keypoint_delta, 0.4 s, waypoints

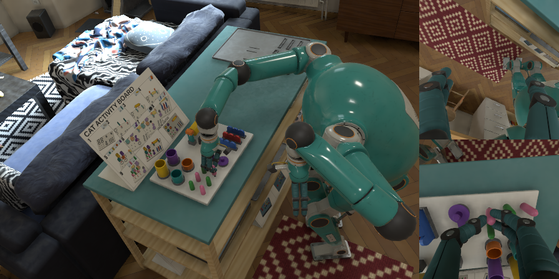R -138 1047 859, -4 100 -4, -51 -6 -86, 4, tips 0 -11 144, 12 10 146, -12 11 146. L 126 916 630, 0 100 0, 4 0 100, 126, tips 0 75 145, 12 -74 147, -12 -74 147. Base. Camera 1923, -11 72 69, 99 14 0

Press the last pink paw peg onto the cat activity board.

R501510499496499498501500506t500520490i500483492m500484493 L500500500 B500500500
